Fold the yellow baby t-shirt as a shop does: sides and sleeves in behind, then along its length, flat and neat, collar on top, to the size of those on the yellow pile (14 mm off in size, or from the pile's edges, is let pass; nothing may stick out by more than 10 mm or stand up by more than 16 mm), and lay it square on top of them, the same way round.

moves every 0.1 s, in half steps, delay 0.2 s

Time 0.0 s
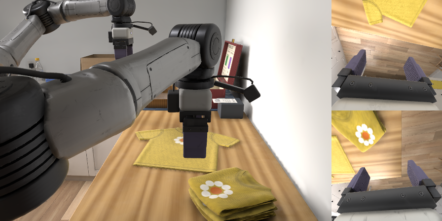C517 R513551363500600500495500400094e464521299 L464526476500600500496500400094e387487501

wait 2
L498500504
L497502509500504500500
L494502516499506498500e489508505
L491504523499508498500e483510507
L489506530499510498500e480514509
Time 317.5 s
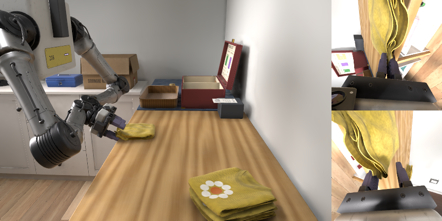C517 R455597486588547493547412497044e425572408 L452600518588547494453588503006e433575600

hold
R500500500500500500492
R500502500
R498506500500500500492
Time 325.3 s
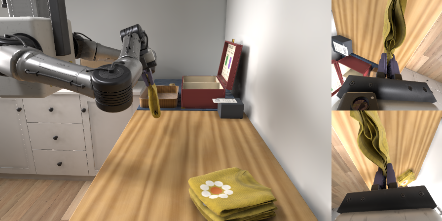C517 R485549487532595494595468502007e466535414 L482549519531595493405531498006e474542594

Re506506501 Le510504498
R500500500e504504501 L500500500e508504499
Re502500502 L500502500
Re500502500 Le502502500
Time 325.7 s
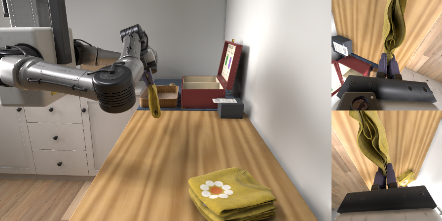C517 R485549487532595494595468502007e467536414 L482549519531595493405531498006e476542594

R500502500
hold
hold
hold
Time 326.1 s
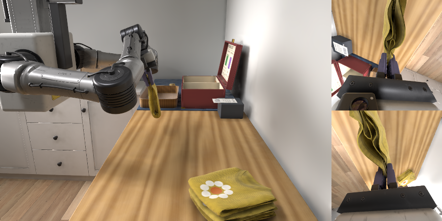C517 R485549487532595494595468502007e467536414 L482549518531595493405531498006e477543594

hold
B500497501
B500490502
B500482504
B500473506
B500464507
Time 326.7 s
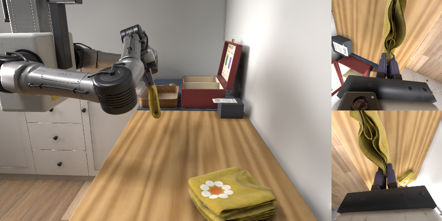C517 R485549485532595494595468503007e467536411 L482549517531595494405531497006e476543591

B499456509
B499450510
B499444512
B498439513
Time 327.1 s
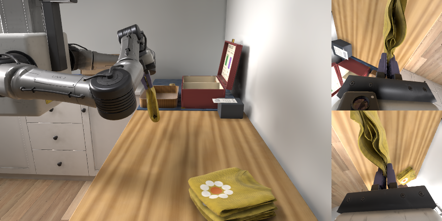C517 R484549472532595494595468505007e468536396 L481549504532595494405531495006e472543576

B497434513
B497431514
B496428515
B495427515
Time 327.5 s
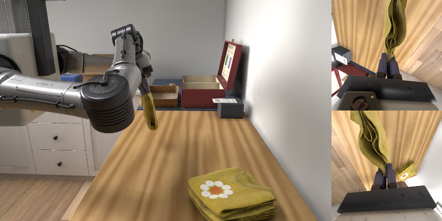C517 R483549450532595496595468508007e470536373 L478549481532595495405531492006e467543553

B494427515
B494428515
B493430514
B492432514
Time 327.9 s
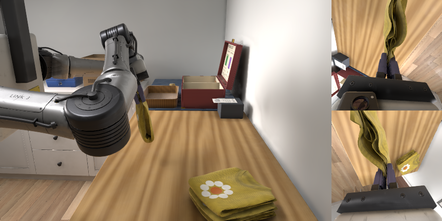C517 R481549424532595497594468513007e471536347 L475549455532595497406531487006e460543527

B492436513
L500500502 B492440512
B493447511
B493453510
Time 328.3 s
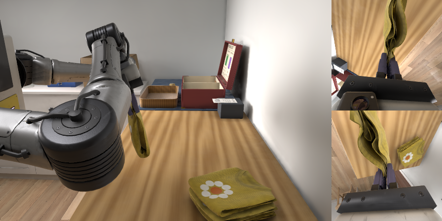C517 R479549400532595498594469516007e472536323 L472550431532595498406531484006e454543503

B493460508
B495468507
B496476505
L502498504500498500500 B497484503
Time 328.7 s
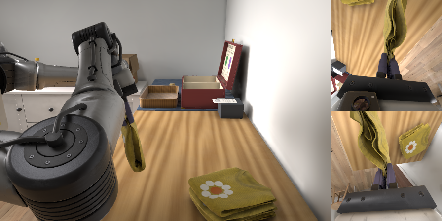C517 R478549384532595499593469519007e473536309 L470549415532595499407531481006e450543487

hold
hold
hold
hold
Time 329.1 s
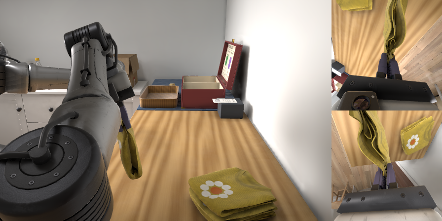C517 R477549379532595499593469519007e473536305 L469549410532595499407531480006e449543484

hold
hold
hold
hold
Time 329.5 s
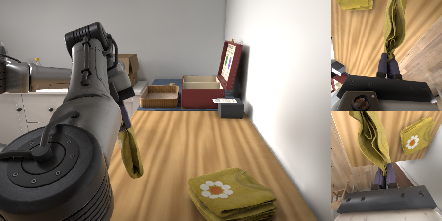C517 R477549380532595499593469519007e473536305 L469549411532595499407531480006e449543484

hold
hold
hold
hold
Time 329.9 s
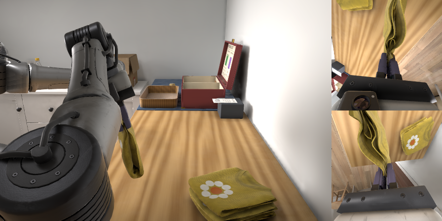C517 R477549380532595499593468519007e473536305 L469549411532595499407531480006e449543484

hold
R502500498e500492494 L502500498e500492502
R504500494e498486488 L504500494e502486500
R508500488500498502500e497482480 L508500488500498502500e504478500
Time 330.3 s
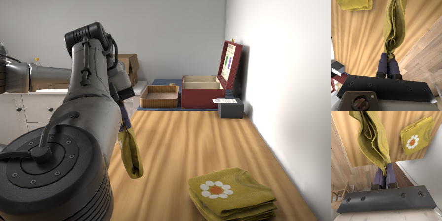C517 R478549380532595500593468519007e473536305 L469549411532595499407531480006e449542484

R512502484e497482476 L511502482e506476494
R519502479500498502500e491476468 L515502478498498502500e508476488
R523502475498498502500e491468462 L519502475498498502500e508470490
R525502473498496504500e489464464 L521500473498498502500e508460488
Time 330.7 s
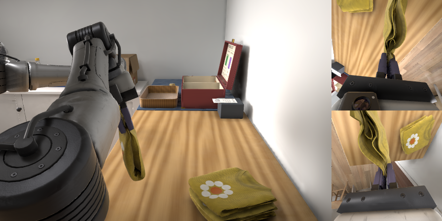C517 R480550377531595500593469521007e472532299 L471550407531595499407530479006e451538483

R525502473e489468462 L523502471500498504500e512458484
R525504473500496504500e487468466 L523504471500496504500e511462480
R525502471e487468466 L521502471498496504500e507462480
R525502471498496504500e489482472 L521502473498496502490e507464482
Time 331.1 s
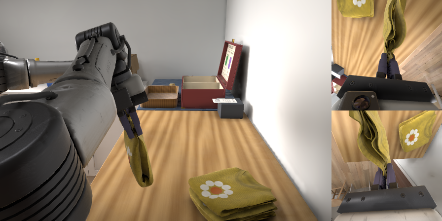C517 R485550371529596500593472523007e470525292 L476550401529596500407528477006e453529479

R525502475e491496478 L523502475498498502500e507462482
R527506477498496504500e493504480 L525504475498498504500
R529504477498496504500 L525504477498496504500
R531504477498496504500 L525504477498496504500
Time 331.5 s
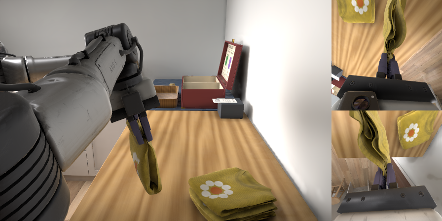C517 R491551365527596499593474525007e467523286 L481551396527596499407526475006e454523475

R531504479500496504500 L527504479498496504500
R531506483498496504500 L529506481498496506500
R532506485498496506500 L530506485498496506500
R534506487498496506500 L530506485498496506500
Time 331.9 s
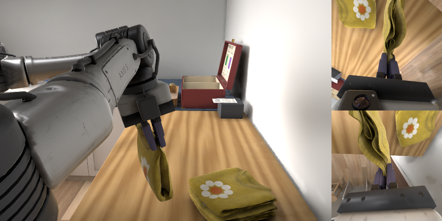C517 R497552361524597499593477528007e466524284 L486552391523597499407522472005e457524470

R534508489498496506500 L530506487498496506500
R534508489498496506500 L528508487498496506500
R534508491498498508500 L528508489498496506500
R534508491496498508500 L530508489496496508500
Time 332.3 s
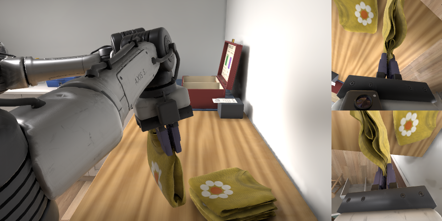C517 R504554358519598498593482531007e467525285 L493553388519598498406518469005e458525465

R534508493496496508500 L532508491496496508500
R534508493496496508500 L532508495496496508500
R534508497496498508500 L532508497496498508500
R534508501496498508500 L532508499496498508500
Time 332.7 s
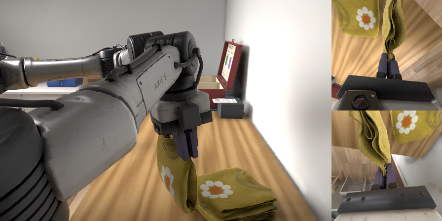C517 R512555357513599496594489534007e468525288 L499555386514599496407511466005e459526461

R534508505498498508500 L534508503498498508500
R534508509498498508500 L532508507498500508500
R532506511496500506500 L530508511496500508500
R526506511496500506500 L526506513496500508500
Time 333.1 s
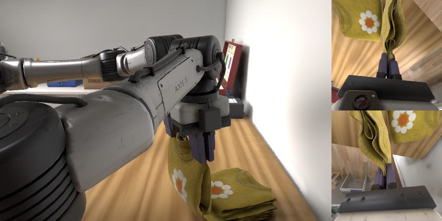C517 R519557357507600494594495535007e470525294 L506557387508600494406505466005e460528458

R518504511498500506500 L520504513498498506500
R512504506 L512502508
R508502504 L508502504498500502500
hold
